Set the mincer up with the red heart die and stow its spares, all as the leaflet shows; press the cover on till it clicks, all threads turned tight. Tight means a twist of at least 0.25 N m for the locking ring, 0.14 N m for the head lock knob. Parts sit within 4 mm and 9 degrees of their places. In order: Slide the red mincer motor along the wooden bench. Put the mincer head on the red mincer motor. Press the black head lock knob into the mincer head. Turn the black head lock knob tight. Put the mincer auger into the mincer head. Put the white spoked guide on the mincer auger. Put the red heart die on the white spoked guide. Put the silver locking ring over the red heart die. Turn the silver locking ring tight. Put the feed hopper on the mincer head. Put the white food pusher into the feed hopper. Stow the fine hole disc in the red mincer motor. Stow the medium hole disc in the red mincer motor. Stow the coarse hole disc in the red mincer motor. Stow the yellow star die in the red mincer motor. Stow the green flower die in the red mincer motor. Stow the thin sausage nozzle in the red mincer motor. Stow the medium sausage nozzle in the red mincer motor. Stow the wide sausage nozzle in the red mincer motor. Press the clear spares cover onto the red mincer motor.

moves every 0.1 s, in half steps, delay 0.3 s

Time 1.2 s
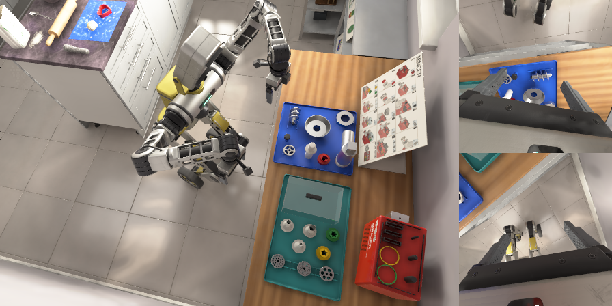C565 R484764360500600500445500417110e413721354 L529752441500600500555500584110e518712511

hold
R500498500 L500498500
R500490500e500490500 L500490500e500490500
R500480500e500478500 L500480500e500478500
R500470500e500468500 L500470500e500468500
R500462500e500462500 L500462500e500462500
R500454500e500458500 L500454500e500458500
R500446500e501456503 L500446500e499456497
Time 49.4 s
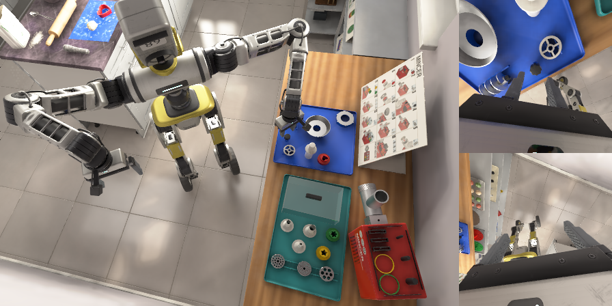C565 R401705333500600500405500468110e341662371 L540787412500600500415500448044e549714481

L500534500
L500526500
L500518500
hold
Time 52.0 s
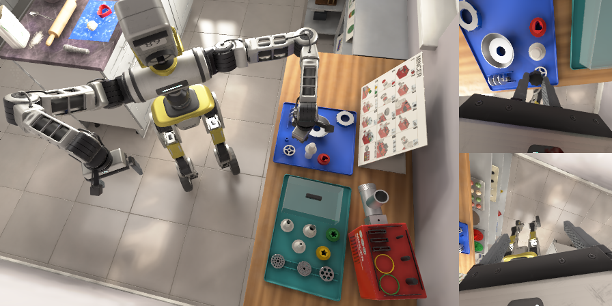C565 R401705333500600500405500468110e341662371 L555763391511599508440513421026e554707460

L521464459493520515500e497480468
L516470468495512511500
L509484484
hold
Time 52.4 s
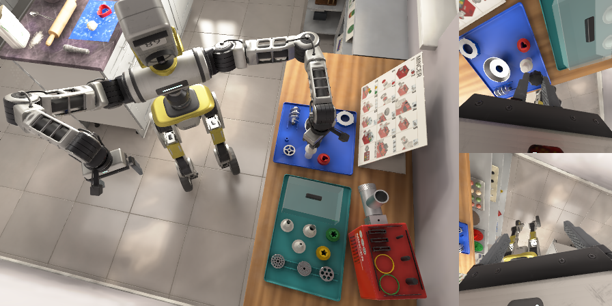C565 R401705333500600500405500468110e341662371 L562752379504600502425504434026e554702450

L500500500
hold
B501500500
B508500500
B520500499
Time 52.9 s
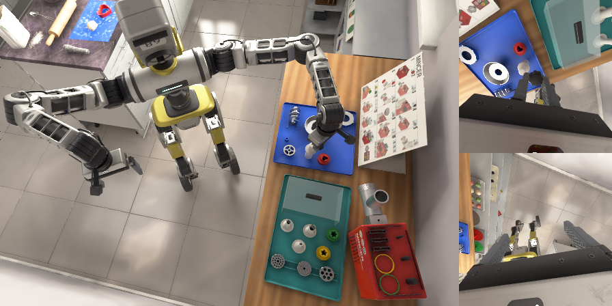C565 R401705333500600500405500468110e341662371 L563749376500600500422500437026e553700447

B533500499
B545500499
B554500499
B560500498
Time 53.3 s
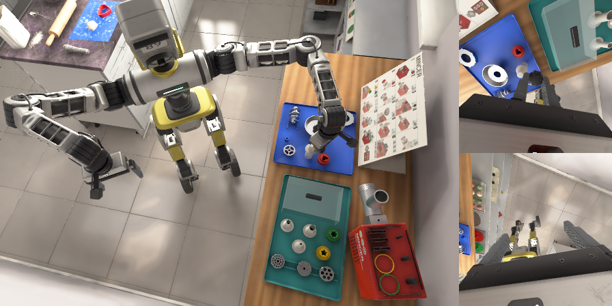C565 R403705328500600500405500468110e342662368 L565749371500600500422500437026e555700443

B562500498
B561500498
L500500500 B555500498
B547500498
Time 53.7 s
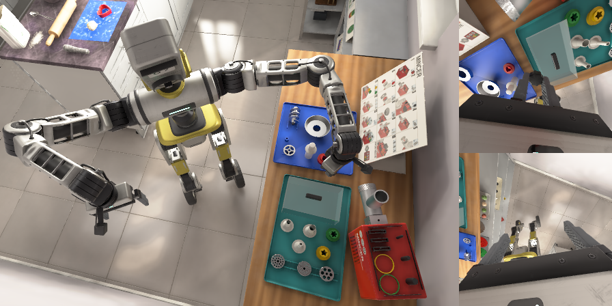C565 R410705305500600500405500468110e349662347 L572749347500600500422500437026e562700422

B536500499
B524500500
B510500500
hold
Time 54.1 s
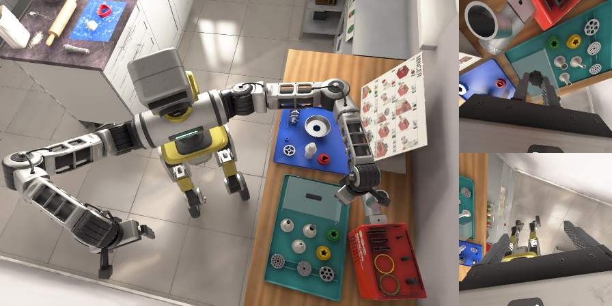C565 R417705283500600500405500469110e357662324 L579750324500600500422500438026e569700397

hold
L520486494 B501500500
L547476484
L567476477
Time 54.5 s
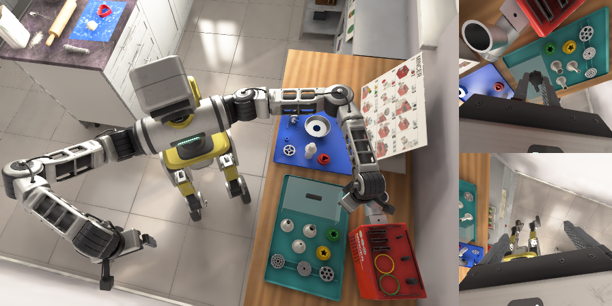C565 R418705280500600500405500469110e359662318 L581749320500600500422500438026e571700391

L580482477
L586500475
L582522473
L567548477
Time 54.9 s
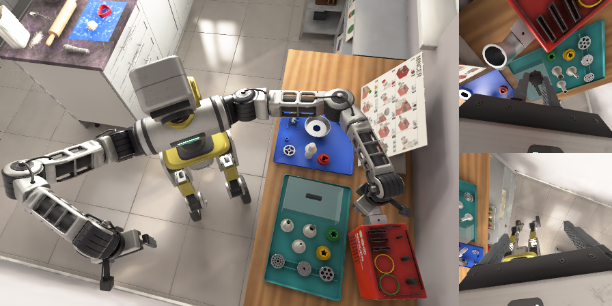C565 R418705279500600500405500469110e359662318 L589746317500600500422500438026e571699386

L548562486
L527558493
L511542496
L503522499
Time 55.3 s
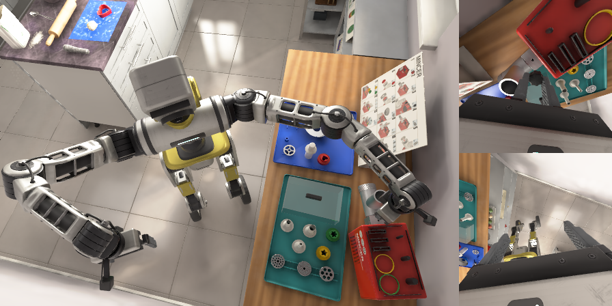C565 R418705279500600500405500469110e359662318 L607751311499600500422500438026e567700372

L500508500
L500502500
hold
hold
